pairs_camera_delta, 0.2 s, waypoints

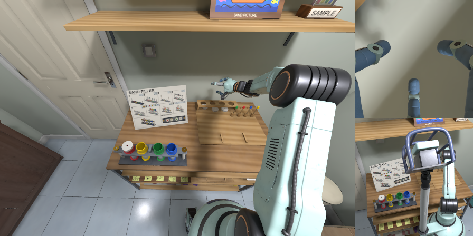R 276 -225 818, -45 -29 84, -23 -88 -42, 70, tips 0 -43 147, 37 21 146, -37 22 146. Base. Head 0 50. Camera 768, 0 -64 -76

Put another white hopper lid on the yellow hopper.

position x=+0 y=+43 z=+51 rotation rx=+0.0 ry=+0.2 rz=+0.1 grip=+1 thumb thumb_x=+0 thumb_y=+0 thumb_z=+0 index index_x=-1 index_y=+0 index_z=+0 middle middle_x=+0 middle_y=+0 middle_z=+0 | head pan=-0.2 tilt=+0.0
